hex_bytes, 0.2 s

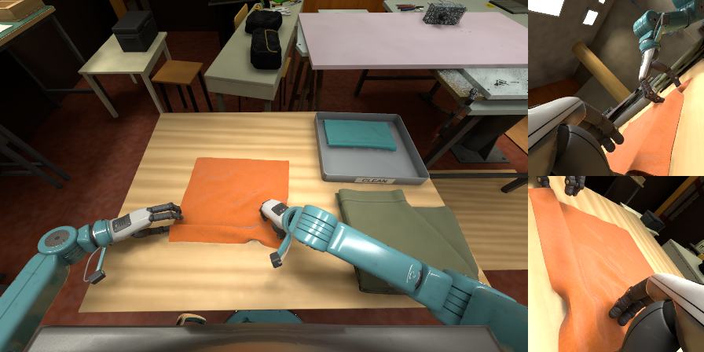R 25 566 224, 0 100 0, -53 0 85, 49, tips 15 15 125, 21 78 126, 4 79 125. L -254 549 228, 56 76 32, -66 64 -39, 40, tips 15 -19 125, 21 -74 126, 4 -75 125. Base. Head 0 55. Camera 1302, 0 82 57, 100 0 0

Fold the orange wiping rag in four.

7F67D17FD8008008007DF8008008008008008008008008007FE8127F0800800800953800800800800800800800800800800800800800800
